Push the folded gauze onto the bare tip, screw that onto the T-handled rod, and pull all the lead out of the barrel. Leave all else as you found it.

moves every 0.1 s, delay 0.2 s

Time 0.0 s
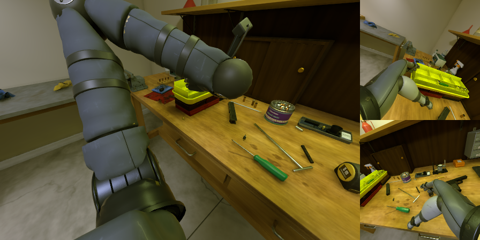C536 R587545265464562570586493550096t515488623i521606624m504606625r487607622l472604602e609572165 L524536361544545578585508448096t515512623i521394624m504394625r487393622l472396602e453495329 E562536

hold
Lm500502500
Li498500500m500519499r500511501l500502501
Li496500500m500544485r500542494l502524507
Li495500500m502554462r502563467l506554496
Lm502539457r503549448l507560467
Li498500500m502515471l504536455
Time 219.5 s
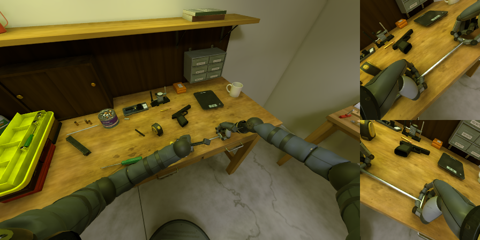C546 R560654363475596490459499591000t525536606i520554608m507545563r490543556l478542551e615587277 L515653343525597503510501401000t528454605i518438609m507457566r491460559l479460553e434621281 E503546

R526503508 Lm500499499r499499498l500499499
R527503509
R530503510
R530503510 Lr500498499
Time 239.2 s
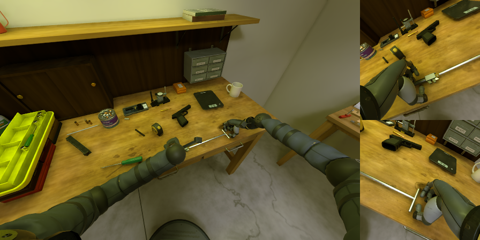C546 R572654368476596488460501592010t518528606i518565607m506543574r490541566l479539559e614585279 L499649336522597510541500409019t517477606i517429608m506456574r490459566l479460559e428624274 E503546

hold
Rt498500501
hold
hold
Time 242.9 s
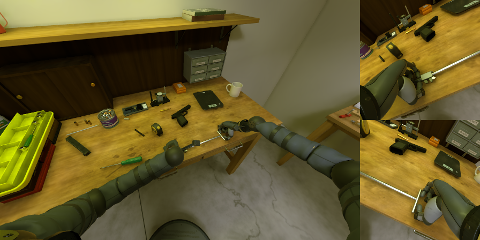C546 R562654364477597490462500592011t515528606i517566608m506543574r490541566l479539559e615585277 L498654337522597509540500408000t517464605i521441607m506456565r490460559l479460553e427625273 E503546

R478510489 Lt504486493m500499498r500499498
R479510490t506497503i500500501e497502503
R479511491t507497503
Lr499499499l500499499
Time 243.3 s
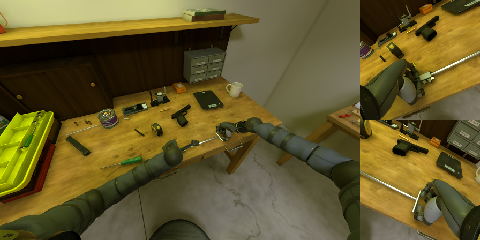C546 R559654362477597490462500593011t515529606i517566608m506543574r490541566l479539559e615585278 L497654337521597509540500408001t516464605i518441606m506455563r490458557l479459552e426625272 E503546

hold
Rt508498503i500499500
hold
R482510492t509498504i500499501
R479510491
R475510489t510498504 L507501502
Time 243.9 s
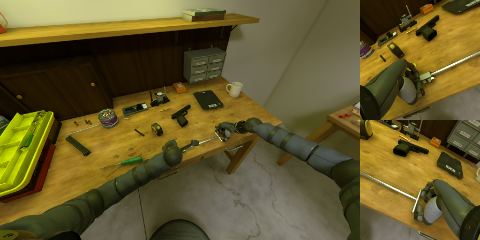C546 R559654362476597490462500593011t515528606i517566608m506543574r490541566l479539559e615584278 L496654337521597510540500408001t516464605i518441606m506455562r490458556l478458551e426625272 E503546

R468511486t510498503 L506501502
R462511484t511498502 L506501502
R459511483499497501500i500499500 L506501502
R459511483t511499502i500499500 L506501502
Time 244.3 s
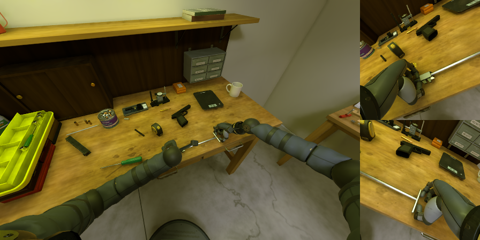C546 R553654360477597490462500593011t516528606i517566608m506543574r490541566l479539559e615585278 L496654336521597510540500408001t516464605i518441606m506455562r490458556l478458551e425625272 E503546

R460510483
R461510483498498501500t511499502
R463510484
R466510485t511500502
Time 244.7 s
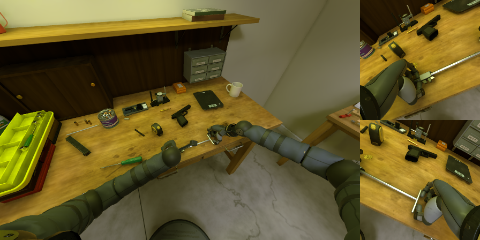C546 R544654356476597490461500592011t516528606i517565608m506543574r490541566l479539559e613586279 L495654336521597510540500408001t516464605i518441606m506455562r490458556l478458551e424625272 E503546

R470510486i500499501
R472510486t512500502
R475510488
R479510490t511501501
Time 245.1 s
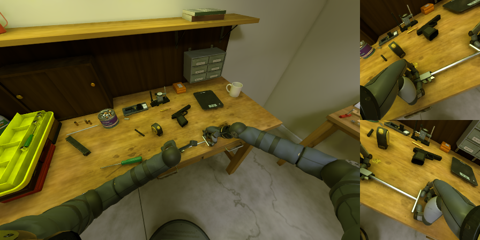C546 R537654354476597489461501592011t517528606i517565607m506543574r490541566l479539559e611588280 L495654336521597510540500408001t516464605i518441606m506455562r490458556l478458551e424625272 E503546

R494509495 Lt502487493i503513493r500499499
Rt499500500 L500502502
Rt497499500i499502503 Lt502486492i503514492r500499500
R498508497t496499500i499502503
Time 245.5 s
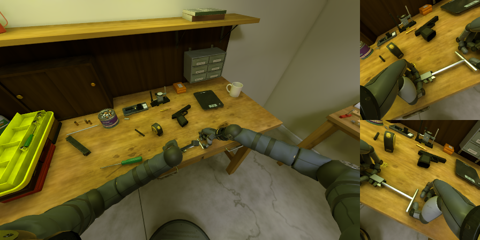C546 R533654352475596489460500592009t528529607i518563606m506543574r490541566l479539559e610589280 L497654336522597509539500408001t517464605i518441607m506455562r490457556l478458551e426625272 E503546

Rt495499501i499503504
Rt495499501
Rt495499501i499504504
R499509497499499499500
Rt496499501i499505504 L500502501499500500500
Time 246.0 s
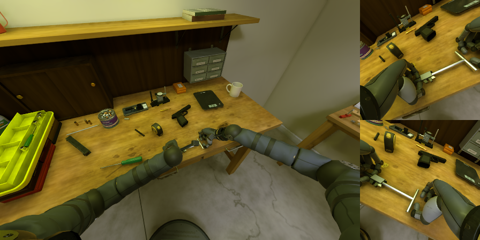C546 R532654352475596490460500592009t523529606i518563607m506543574r490541566l479539559e610590280 L497654337522597509539500408001t517464605i518441607m506455562r490457556l478458551e426625273 E503546

Rt495498501
Rt494498501
R500509498t494498501 Lt501489495i502511495
R502507499i499505503 Lt501496498i501504498
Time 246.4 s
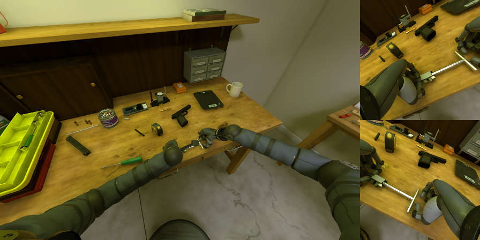C546 R532654352476596490460499592009t520529606i518564607m506543574r490541566l479539559e610590280 L497654337522597509539500408001t517464605i518441607m506455562r490457556l478458551e426625273 E503546

R503503500t496498501e501495502 Lt500501500i500499500
R502496499499496499500i499505503 Lt500502500i500498500
R499489498499492499500 Lt500503501i499497500
R489488494499486500500t501501500i499502501 L499501501t500504501i499496500
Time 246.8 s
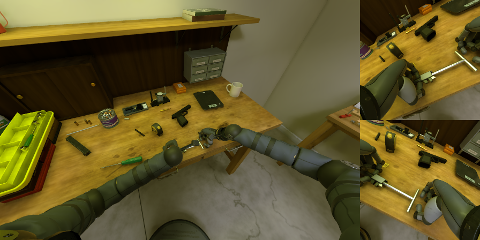C546 R533654351476597489459501591011t515528607i517566609m506543574r490541566l479539559e611588281 L497654336522597509539499408003t517465605i518440607m506455562r490457556l478458551e426625272 E503546

R479493490500482500500t502501500i500498498 L499500500t500509502i499490501m500501505r500502503l500502503
R476503489500484500500i501496497 L497496500t500511502i499490501m500501506r500501503l500501503
R480511490500488500500t502501500 L496491499t500511503i499492501m500500507r500502506l501502505
R491514495 L496484499500501500500t500505501i499499501m500500506r500501504l501501503
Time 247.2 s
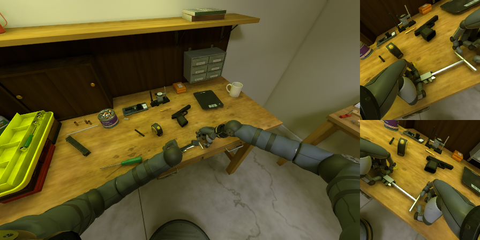C546 R527650348480597484441501580012t516528607i517568609m506543574r490541566l479539559e608586284 L497654336522597508539499408012t517472606i517432607m506456565r490458558l478459552e426625272 E503546

R501513500 L498481500500504500500t500499499i500502500m500500505l500500502e494494508
R511512503500501500500 L501483501500510500500t500497499r500500502l500500502e489492510
R518511505500503500500t497500500 L503488503500515500500i500501500m500500502r500500502e486491509
R523511507500505500500t495499500 L504494505500517500500r500500502l500500502e485492507
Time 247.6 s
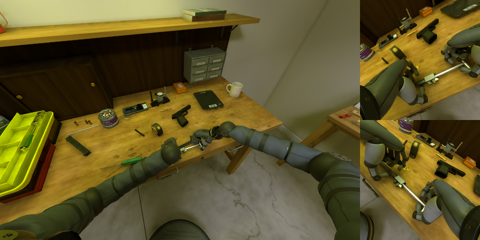C546 R524653347481597482435501576010t521529606i518566608m506543574r490541566l479539559e606588285 L496647336522597508535499406020t517478607i517430608m506456573r490459562l478460556e423623275 E503546

R522508507500505500500t495499500 L504498504500516500500r500500502
R519508505499504500500 L504500503500511500500
R514508503499504500500i499501502 L504500502l501500501
R510508501t497497502 L508500504500501500500
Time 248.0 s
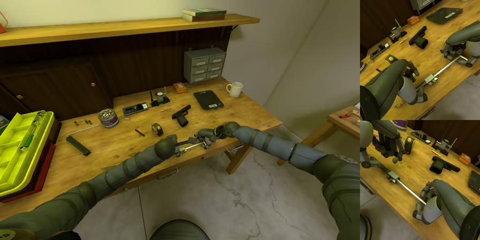C546 R531654349480597484439501579008t518530605i518564607m506543574r490541566l479539559e609587283 L497644337523597503512500401018t517476607i517430608m506456574r490459565l478460558e418620277 E503546

Rt497497502i499502502 L515501507l501501501
Rt497496502 L521502509
Ri499502502 L523503510
L521506509
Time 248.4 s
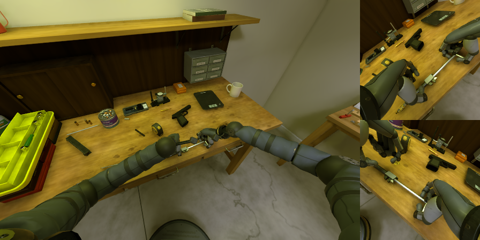C546 R533654350479597484441500581008t518530605i518564607m506543574r490541566l479539559e610587282 L502644339524597502510500401018t517476607i517430608m506456574r490459566l479461559e424620280 E503546

Rt497496502 L517509507
Ri498502502 L512509505
Rt497495502 L507507504
L503504502
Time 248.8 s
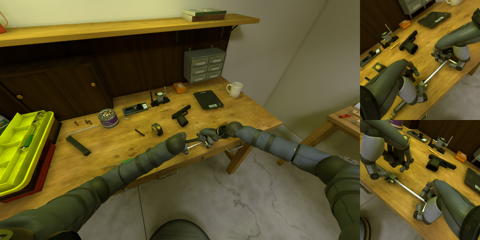C546 R532654350479597484441500581009t517530605i518565607m506543574r490541566l479539559e610587282 L510647341523597502510500401018t517476607i517430608m506456574r490459566l479461560e430620282 E503546

Rt500498502i500500501
Rt500501500i500497499m500500498r500500499l500500499 L501501501
Rt501504499i501495498m501500497r500500497l501500497
Rt500502500i500497499m501500497
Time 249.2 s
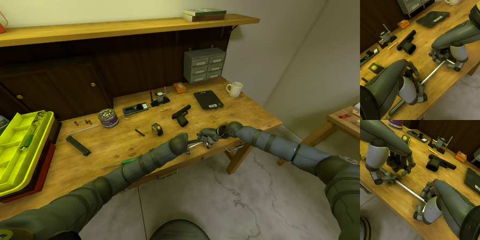C546 R533654350479597484441500581009t517529605i518565607m506543574r490541566l479539559e610587282 L511648342524597502510500401018t517476607i517430608m506456574r490459566l479461560e431621281 E503546

Rt499501501i500498501m500500497r500500497l501501497
Ri500499501m500500497r500500497
Rt499499501i500500501l500501499
Ri500500501r499501499
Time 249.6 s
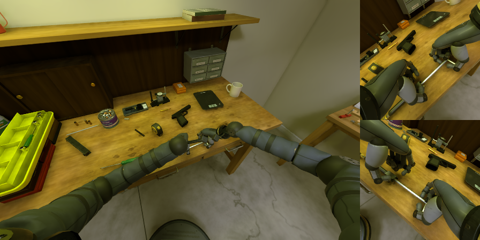C546 R533654350479597484441500581006t519531605i518562606m506543570r490540562l479540556e610587282 L511648342524597502510500401018t517476607i517430608m506456574r490459566l479461560e431621281 E503546

Rm500500501r499500501l500500501
R502507499499500499500m500500502 L500501501
Rt498499502r500500502l500499502
Rm500500502
hold
Rr500500501l500500501
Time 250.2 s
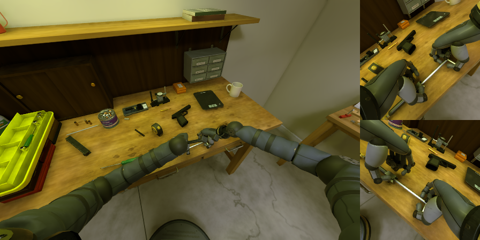C546 R533654350480597484441501581007t519531605i518562606m507543571r490541564l478539557e610587282 L511648342524597502510500401018t517476607i517430608m506456574r490459566l479461560e431621281 E503546

Rm500501501 L500500500
Ri499501502r500500501
Rm500500501
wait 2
Rt499502500i500498500 L502503502t501495500i501505500
Rt499508497i501493497m500500498r500500498l501500499 L505506503500501499500
Rt500514494i502487494m500500497r500500497l501501497 L507509504500502499500i500505500
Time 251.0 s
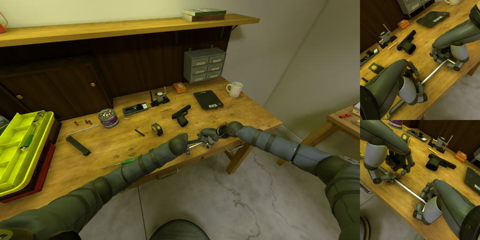C546 R533654350480597484441501581007t519531605i518562606m507543572r490541564l478539558e610587282 L511648342524597502510500401018t517476607i517430608m506456574r490459566l479461560e431621281 E503546

Rt500514494i502487494m500500497 L506511504t500498500i500505500
Rt501511496i502489496m500500497r500500497l501501498 L504509502t499500500i501505500e501499502
R502506499m500500497r500500497l500500498 L501510501t499504501i500505500
Rt500511496i502488495m500500497l500500498 Li501505500
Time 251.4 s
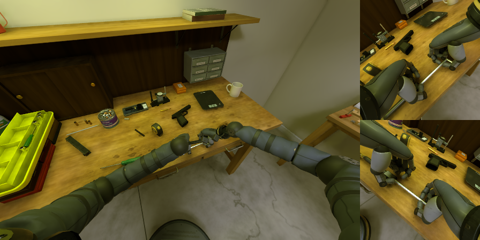C546 R533655350480597484441501581000t519537603i519557604m507543569r490541562l479540555e610587282 L513651343525597502508500400009t518471606i518437608m506456574r490459566l479461560e432621282 E503546

R503506499t500511495m500500497r500501497l500500498 Li501505500
R504507500i501487494m500500497l500501498 L499506500i501505500
R505507500499501500500 Li500505500
R508507501i500487492m500501498r500501498l500501499 L499506500t499502502i500501500
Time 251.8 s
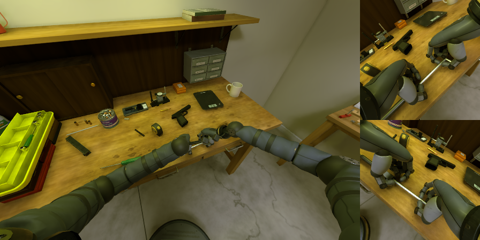C546 R534654351479597485442500581000t520538604i522557606m507543565r490541558l479540553e610587282 L513652343525597502509500400008t518473605i519444608m506456574r490459566l479461560e432621282 E503546

R513507503499502499500 L499507500t499498500i501503497m500500499l500500499
R518507505499503499500 L499508500t499492498i502508494m500500497r500500497l500500498
R521507507499504500500 L499509500t500485496i503513491l501500497
R526507510499505499500 L497508500t498486496i502514491m500500497r500500497
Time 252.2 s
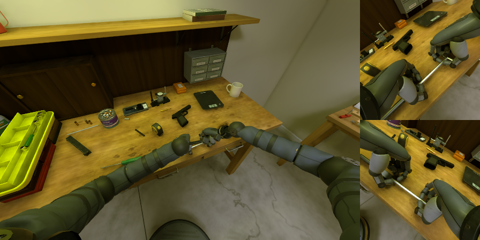C546 R536654351479597485443500582000t519538604i519557606m507544563r490542556l478542551e611587281 L514652343525597502508500400004t520471604i520447607m506456574r490459565l479461559e432621282 E503546

R530506513499506499500 L495508500t497487495i503518488m500500497r500500497l501499497
R535506515499507499500 L494508500t496488495i504518488m500500497
R538506516499508499500 L492508499t496487494i504517489m500500497r500500497l500500498
R541506516500508499500e508494495 Lm500500497l500500498
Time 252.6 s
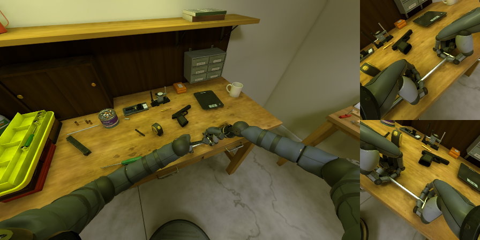C546 R541654354478596486447500585000t524539604i519556606m507544563r490542556l478542551e613587280 L514652343526597502508500400000t524465604i519448607m507456570r490459562l479461556e433621282 E503546

R544506518500509499500 L488509498m500500497r500499497l500500498
R548506520499510498500
R547506520499510499500 Lt493488492i504518486m500500497r500499498l500499498
R547506519499511499500 L487509498
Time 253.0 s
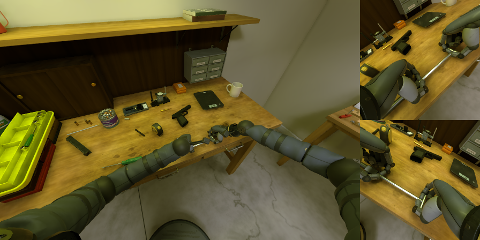C546 R550654358476596488454500589000t525537605i519555606m507544563r490542556l478542551e615585279 L515652343526597502508500400000t527463605i519447609m507456566r490459558l479460553e433621282 E503546

R545506518499511499500
R541506516499510499500 L487509498i504519486m500499499r499499499l500499499
R535506514
R530506511499507499500
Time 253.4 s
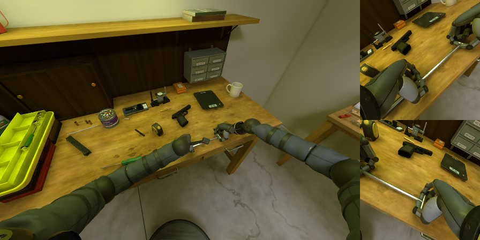C546 R558654362476596490460500592000t523536605i520555606m507544563r490542556l478542551e616585278 L515652344526597502508500400000t527463606i519447609m507456563r490458557l478459551e433621282 E503546

hold
hold
hold
R528506510
R530506511
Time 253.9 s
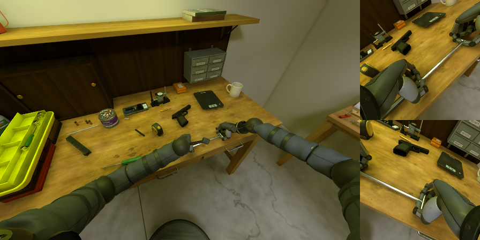C546 R560654363476596490461500592000t523536605i520555606m507544563r490542556l478542551e616585278 L515652344526597502507500400000t527463606i519447609m507455563r490458556l478458551e433621282 E503546

R533506512
R533506512
R533506512
R531506511
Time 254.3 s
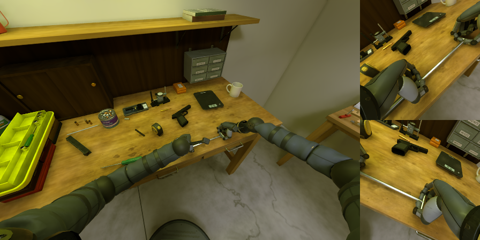C546 R563654364476596490461500592000t523536605i520555606m507544563r490542556l478542551e616585278 L515652344526597502507500400000t527463606i519447609m507455563r490458556l478458551e433621282 E503546

hold
hold
L493508498500500501500
hold
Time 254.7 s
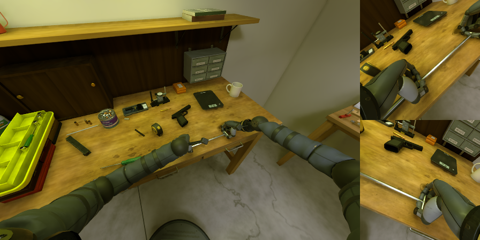C546 R568654366476597491463500593000t521536605i519555606m507544563r490542556l478542551e615585278 L513652343525597502508500400000t527463606i519448609m507455562r490458556l478458551e431621282 E503546

hold
R507506501
R504506500
R501506499
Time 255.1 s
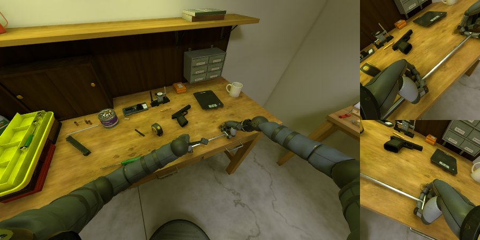C546 R568654366476597491464500593000t520536605i519555606m507544563r490542556l478542551e616584278 L513652343525597502508500400000t526463606i519448609m507455563r490458556l478458551e431621281 E503546

R499506498
R499506498
hold
hold
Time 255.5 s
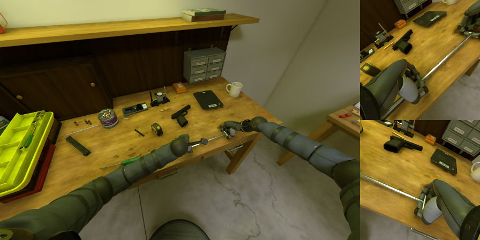C546 R567654365476597491465500594000t519537605i519555606m507544563r490542556l478542551e615584277 L512652343525597502508500400000t526464605i519448608m507455562r490458556l478458551e430621281 E503546

hold
R500506499t501510495i502491495m500501500r500501500 Lt497490494i503513491r500499500
R499506499t500503498i500497498m500501500 L496507500t498497498i501505497r500499500
R498506498t500499500i500501500m500499500r500499500 L497507500t500501500i500499500r500501500
R497505498t499498500i499502500m500499500r500499500 L498506500t500502500i500498500r500501500
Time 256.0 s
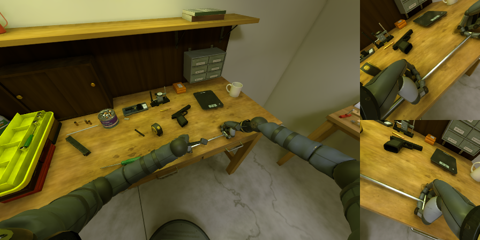C546 R566654365476597491466500594000t519536605i520555606m507545563r490543556l478542551e616584277 L512653343525597502508500400000t526465605i519448608m507455562r490457556l478458551e430621281 E503546

R497502498t500496501i499503500 L499504500t500503501i500497500
R497497498t500495502i499504501 L500502501t499505501i499497500
R501490500t500493502i499508502m500499505r500500503l500499501 L501496501t495514503i498484499m500501505r500501504l501502502
R505484503500499500500t499495502m500499506r500499504l501498505 L501490501t492516503i498484499m500501506r500501503l501502505
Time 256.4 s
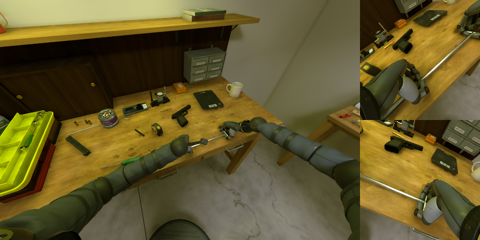C546 R565654364476597490466501594004t519533605i519559606m507544563r490542556l478542551e616584276 L512653343524597502508500400002t527467604i519444609m507455563r490458556l478458551e431621281 E503546

R512488506500497500500t499498501m500500506r500499507l500499504 L498484499500497500500t491515502i499489499m500500506r500501507l500501504
R518498508500496501500m500500506l500499502 L493483495500492500500t493505500m500500506l500501503
R516508508500497501500m500500505r500499504l500500502 L484488490500485500500t497496499m500500505r500500504l500500503
R512515505r500500502 L476496486500480501500t500493499r500500502l500500503
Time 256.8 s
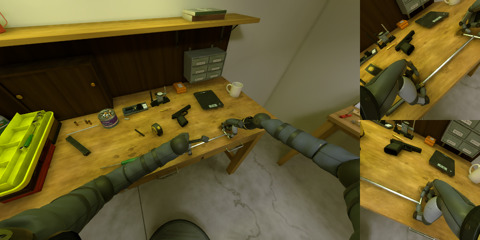C546 R570650366476596490463501593011t518528607i518565607m507543571r490541563l478540555e617583277 L511647342524597503513500401026t517484607i517429607m507456570r490460563l478460555e432621281 E503546

R505513502r500500502 L474504486500481501500m499500502r500500502e494507486
R501509500l500500502 L476509487500486501500t500498500l501500502
L483510492499492501500m500500501
L491508497499497500500
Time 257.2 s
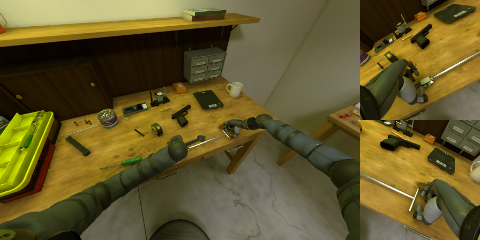C546 R573654368475596489462500592010t518529606i518565607m507543574r490540566l478540558e614585278 L501648337522597509538500407020t517477606i517429607m506456574r490460566l478461558e429624276 E503546

Rm500501501l501499501 L497505500
Ri499500501
R500505500t499500501 L500501501
hold
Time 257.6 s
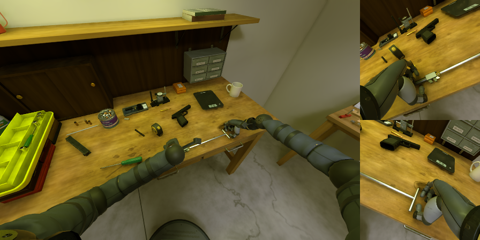C546 R573654368476596490462500592010t518529606i518565607m507544574r491540566l479539559e615585278 L499650336522597509540500408020t517477606i517429607m506456574r490460566l479461559e428624274 E503546

Rt499499501 L500501501
hold
hold
Rt498500502
Ri499501501
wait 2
R500506499 L501503502t501495500i501505500
R499506498500499499500 L501505502500501500500
L501507502501501500500i500505500
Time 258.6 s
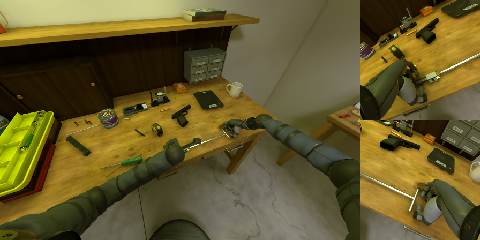C546 R573654368476596490462500592010t518529606i517565608m507544574r491540566l479539559e615585278 L499650336522597509540500408018t517476606i517430607m506456574r490460566l479461559e428624274 E503546

R499506498 L501508502501501500500i500505500
L501508501t500499500i500505500
R499507498 L501506501t500498500i501505500
Rt499499502 Lt500497500i501505500
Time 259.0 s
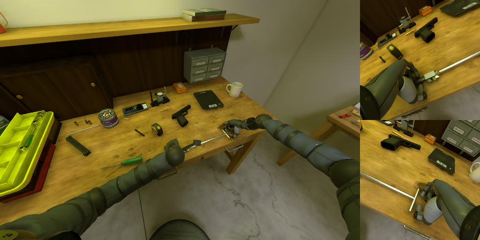C546 R573654368477597490461500592010t517529606i517565608m507544574r491540566l479539559e615585278 L499653336522597510539501408010t518472606i518437608m506456574r490460566l479461559e428625273 E503546

L500503501t500496500i501505500
R498507498 Lt500496500i500499500
R496507497t500498502e501499501 Lt500496500
R493507496 Lt500497500
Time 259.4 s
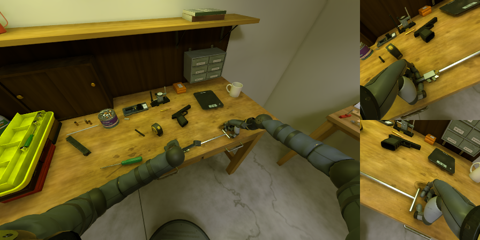C546 R573654368477597490461500592010t516530606i517565608m507544575r491540566l479539559e615585278 L499653337522597510539501408004t518468607i519440608m507457573r490460566l479461559e428625273 E503546

R489507494 Lt500499498i500504498m500500501
R486507493t502497502 Lt501493495i502511495m500500498r500500498l500500498
R484507492 Lt502486492i503515492m500500497r500500497
R484506492t503497502 Lt502485492i503514492m500500497r500500497l501500497
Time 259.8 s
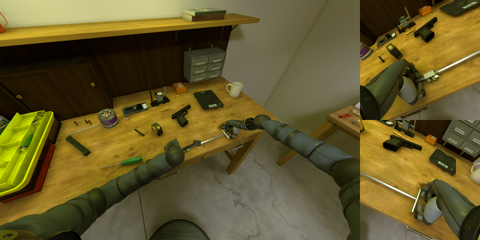C546 R570653366477597490461500592010t515530606i517565608m507544575r491540566l479539559e615584278 L499653337522597510539501408003t517466606i518440607m507456573r490460566l479461559e427625273 E503546

R484506492 Lt502484492i503514492m500500497r500500497
R484506492 Lt501489495i502511495m500500497r500500497l501499498
R482506491t503497502 Lt501489495m500500497r500500497l500500498
R480506491t504497503 Lt503487494i503513493m500500497r500500497l500500498
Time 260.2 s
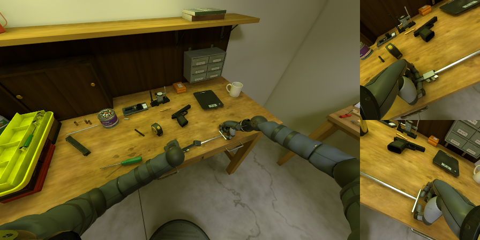C546 R565653364477597490461500592010t516529606i517565608m507544575r491540566l479539559e616584277 L498653336521597510539501408001t517465605i518442607m507456568r490460561l479460555e427625273 E503546

R480506491 Lt504485493i503515492m500500497l500500498
R480506491 Lm500500497r500499497l500499498
R479506491t505498503 Lm500499498l500499498
R479507491 Li503515491
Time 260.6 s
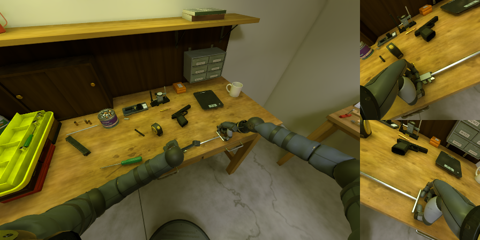C546 R561653362477597490462500593011t515529606i517565608m507544575r491540566l479539559e616584277 L497653336521597510540501408001t516465605i518442607m507456564r490460558l479460553e426625273 E503546

R479507491t506498503
Rt507497503 Lr500499499l500499499
Ri500501500
hold
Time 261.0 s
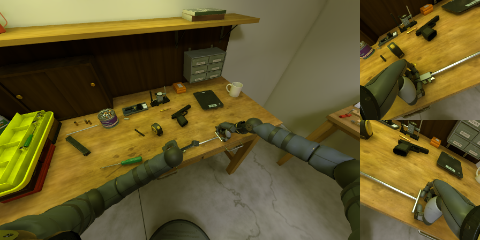C546 R559653361477597491463500593011t515529606i517566608m507544575r491540566l479539559e616584277 L497653336521597510540501408001t516465605i519442607m507455563r490458556l478458551e426625272 E503546

Rt508497503 Lt503486493r499498499
R483507494i500500501
R480507493t509497503
R476507491 L508500502
R469507488499497501500t510497502 L507500502
R462507485e493503506 L508500502
R459507484t511498502 L507500502
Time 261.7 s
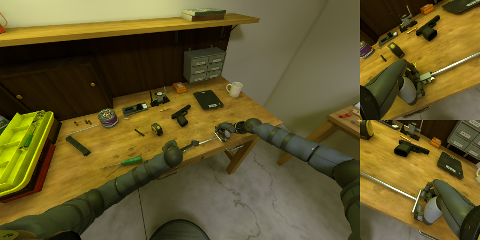C546 R558653361477597491463500593011t515529606i517565607m507544575r491540566l479539559e616584277 L496653336521597510541501409001t516465605i519442607m507455563r490457555l478458551e425625272 E503546

R459507484 L506501502
R459507485499498501500 L506501502
R461507485 L507500502
R464507485499498501500i500501502 L507500502
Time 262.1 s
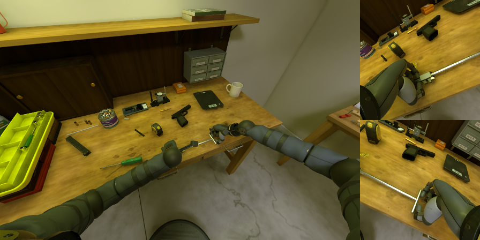C546 R547654357477597490461500592011t516528606i518565607m507544575r491540566l479539559e614585279 L495654336521597510540501409001t516465605i519442607m507455563r490457555l478458551e424625272 E503546

R467507486t511498502
R470507487
R472507488
R475507489t512499502
